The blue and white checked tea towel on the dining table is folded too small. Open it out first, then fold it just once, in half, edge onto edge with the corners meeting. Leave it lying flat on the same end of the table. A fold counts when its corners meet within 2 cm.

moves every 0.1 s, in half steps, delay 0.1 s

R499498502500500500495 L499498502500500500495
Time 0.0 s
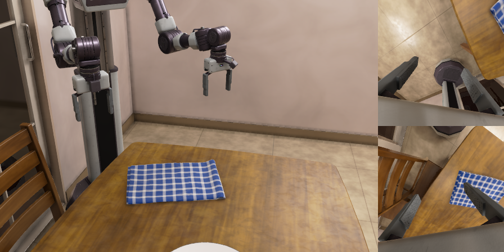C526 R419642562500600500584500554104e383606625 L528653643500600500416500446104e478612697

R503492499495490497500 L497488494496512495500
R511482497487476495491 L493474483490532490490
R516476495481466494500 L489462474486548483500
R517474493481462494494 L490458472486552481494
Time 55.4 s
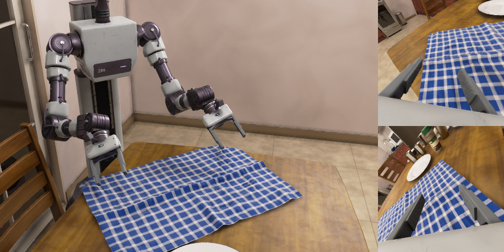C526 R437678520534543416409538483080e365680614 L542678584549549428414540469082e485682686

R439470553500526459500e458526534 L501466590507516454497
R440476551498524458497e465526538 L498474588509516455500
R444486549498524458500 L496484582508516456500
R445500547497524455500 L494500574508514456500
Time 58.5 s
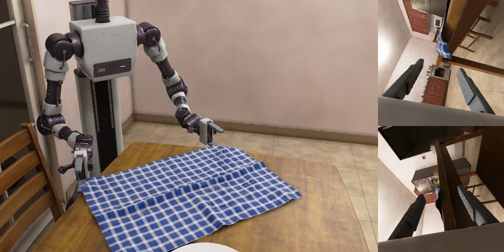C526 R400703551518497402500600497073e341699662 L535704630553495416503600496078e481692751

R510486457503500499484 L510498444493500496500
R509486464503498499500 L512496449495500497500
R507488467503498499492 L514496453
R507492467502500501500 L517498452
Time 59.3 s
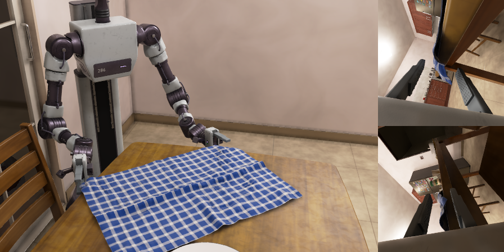C526 R404700537518500402500600500040e346697650 L541704611553491416505600492068e483694730

R499496502500500500492 L509486509504500502478
R500498500 L509486509504500502500
R499498497500500500493 L510486508505500503484
L506486506
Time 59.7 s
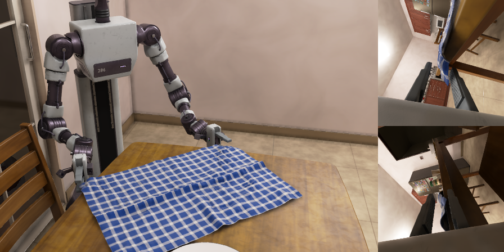C526 R404700537518500402499600500027e346697650 L543701613553493416503600494040e485693732

R499496497500500500491 L506488506504500502482
L506490506504500502500
R499498497500500500490 L507492504504500502486
R499498497 L504496502504500502500
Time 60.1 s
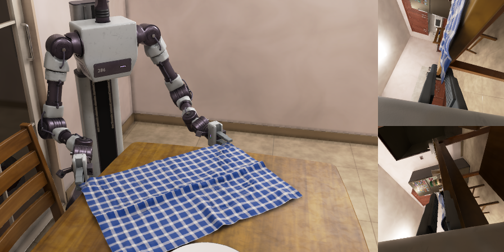C526 R404700536518501402499600500014e346697649 L544700614554497416502600497018e487692734

R499498497498500499489 L503498499504500502486
R499498497 L503500499504500502500
L503500499
R500498500 L502500501502500501500
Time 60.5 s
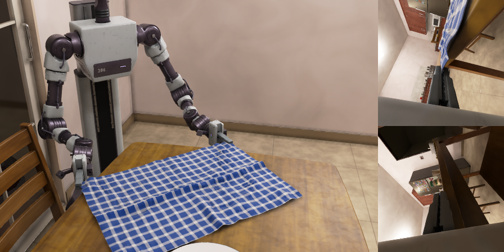C526 R404700535518500402500600500002e346697649 L545700613554499416500600500002e488692734

hold
hold
hold
R496458498 L496456500
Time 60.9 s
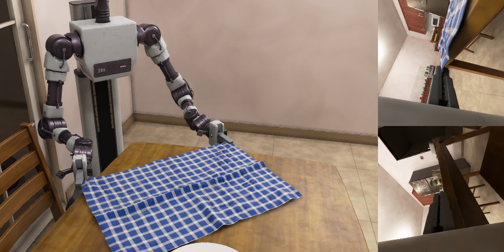C526 R404700535518500402500600500002e346697649 L545700613554500416500600500002e489691734

R495416497500498500500 L493416501
R493388496 L493388501498500499500
R494392499498496499500 L491392500
R493392496 L492392498496498498500
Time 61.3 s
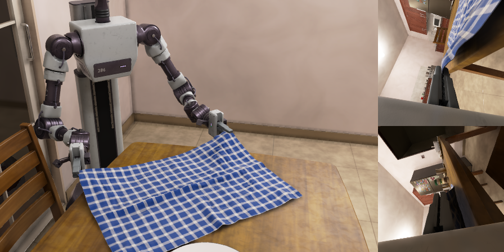C526 R403685535519500402500600500002e344696646 L544685613554500416500600500002e492690736

R494390494496496498500 L493390501
R496390495 L493388501496498498500
R495390497496498500500 L494390499496498498500
R493388496494498499500 L495390497495498497500
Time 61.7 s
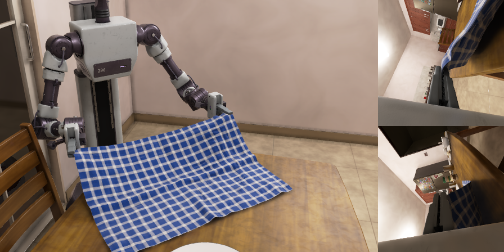C526 R403663533521498402500600499002e342693640 L543663613555498416501600498002e497687734

R494390494492498498500 L495390497493498496500
R494390494490498497500 L494388499492498493500
R496388495490498497500 L495388497492498493500
R496388495490496497500 L496388498492498493500
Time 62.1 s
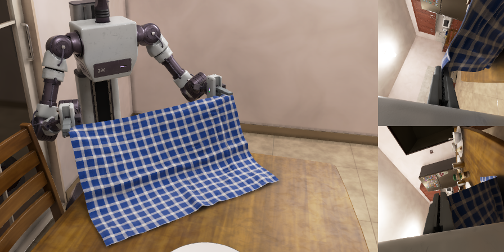C526 R402642532522493403502600493002e344690631 L542642612556493417504600494002e502683727

R496388495490496497500 L496388498491498495500
R496388495490498497500 L495386497491498495500
R496388498489498499500e510452435 L495388497491498495500
R495388497489498499500e506446435 L495388497492498493500
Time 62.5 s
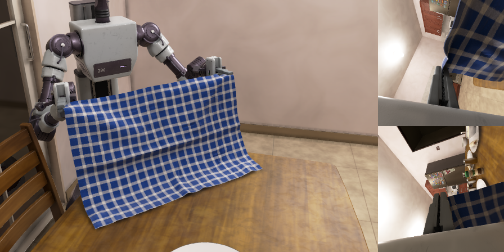C526 R401621531524487404504599488002e346683619 L541620611557487419507599489002e508678718

R495386497490498497500 L496388500492498493500
R495388497490498497500 L494388499492498493500
R495386497490498497500 L494386499491498495500
R495388497492498498500 L495388497491498495500
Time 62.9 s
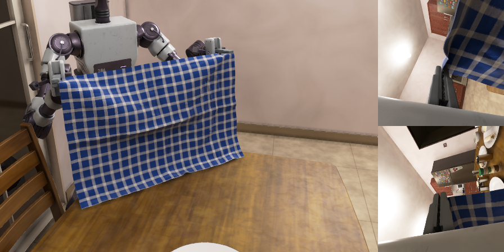C526 R400599530525481405505598481002e348672607 L541599610557481420511598484002e514669707

R496396498492498498500 L496396498491500495500
R498432499494498499500 L497432501495500497500
L498468504
hold
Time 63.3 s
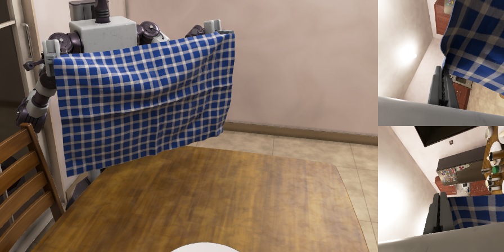C526 R400582529525476406506597477002e348660598 L540582610557476422514597480002e518658698

R498498504
hold
hold
hold
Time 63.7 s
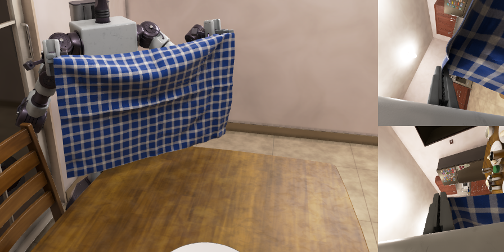C526 R400582529526476406506597477002e348660598 L540582610557476422514597480002e519658698

hold
hold
R500498504 L500498504
hold
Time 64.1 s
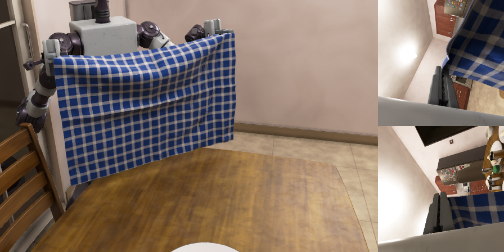C526 R400582529526476406506597477002e348660598 L540582610557476422514597480002e519658698

hold
hold
hold
hold
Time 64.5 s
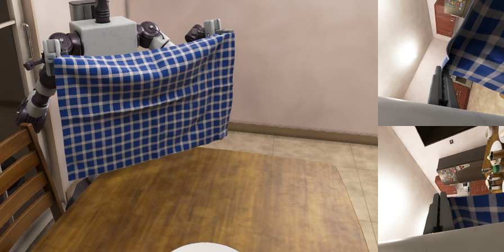C526 R400582529526476406506597477002e348660598 L540582610557476422514597480002e519658698

hold
hold
hold
hold
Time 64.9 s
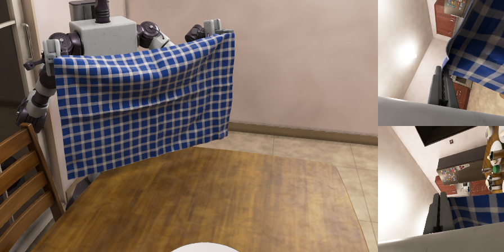C526 R400582529526476406506597477002e348660598 L540582610557476422514597480002e519658698

hold
hold
hold
hold
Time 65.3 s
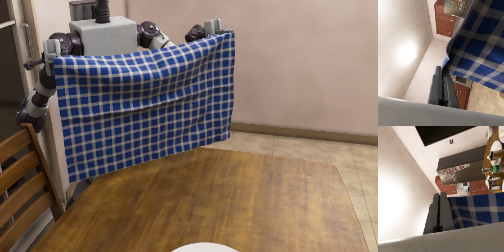C526 R400582529526476406506597477002e348660598 L540582610557476422514597480002e519658698

hold
hold
hold
hold
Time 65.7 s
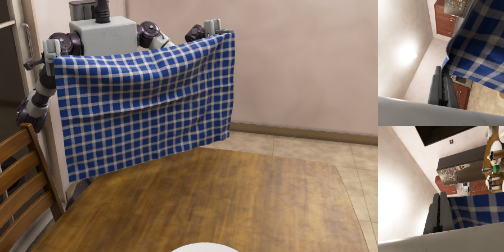C526 R400582529526476406506597477002e348660598 L540582610557476422514597480002e519658698

hold
hold
hold
hold
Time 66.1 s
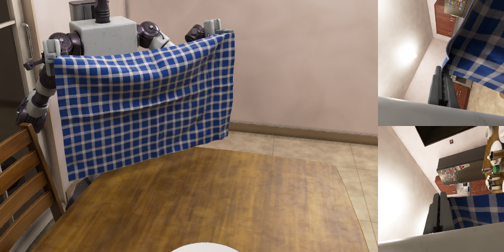C526 R400582529526476406506597477002e348660598 L540582610557476422514597480002e519658698

hold
hold
hold
hold
hold
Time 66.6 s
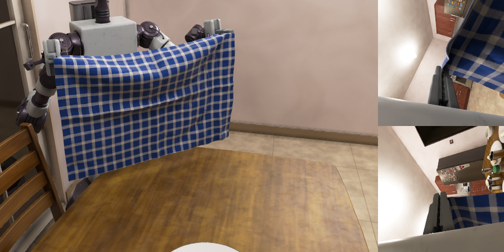C526 R400582529526476406506597477002e348660598 L540582610557476422514597480002e519658698

hold
hold
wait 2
R512506477504500502500 L514506478504500502500
R529516452508498502500 L530516453507500504500
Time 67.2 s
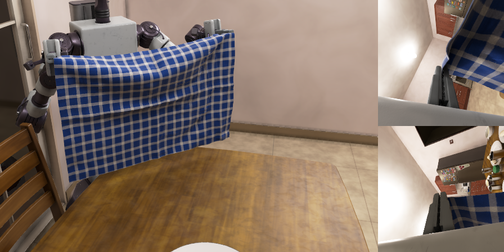C526 R400582529526476406506597477002e348660598 L540582610557476422514597480002e519658698

R540522435510498503500 L542522436509500505500
R542526436510498503500 L540526435508500507500
R539528441508498502500 L537528441506500506500
R535534444508498502500 L534534446506500506500
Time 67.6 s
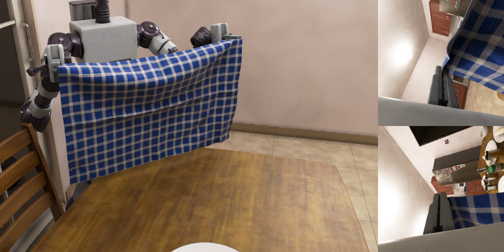C526 R406586520527481405505598482002e353658596 L546586600558481421511598485002e518656693

R534546446508498502500 L532544447507500504500
R532554447508498502500 L531554448507500504500
R531566448506498501500 L530564450505500503500
R529570452505500503500 L529570452504500505500
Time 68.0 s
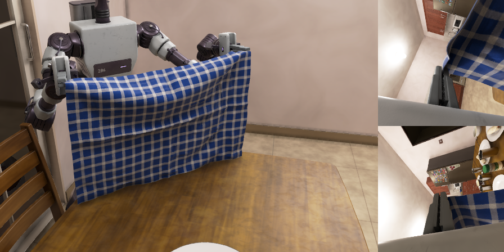C526 R414595507528488405503599488002e358658595 L554595587559488420507599490002e516655689

R528572454505500503500 L526574453504502505500
R528572454505500503500 L526574453504500505500
R526572453506500501500 L527574455505500503500
R528574454506500501500 L525572454505500503500
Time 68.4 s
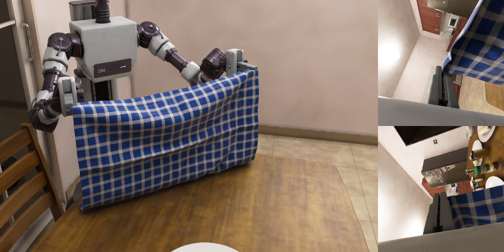C526 R419608498529492405502600492002e361660596 L559607579558491419505600493002e514657687

R528572454506500501500 L528572454505502503500
R529574455506498501500 L528572454504500505500
R528572454506498501500 L528572454504500505500
R528572454506500501500 L526572453505500503500
